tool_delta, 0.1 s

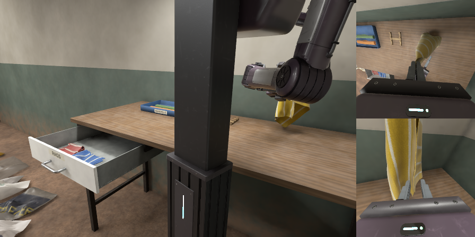R 502 166 902, 79 41 46, 57 -21 -80, 26. L 524 -50 952, -25 96 14, 75 28 -60, 2. Base. Camera 1202, 0 28 96, 100 0 0

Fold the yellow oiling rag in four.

R500500500500500499474 L500500500500500500498
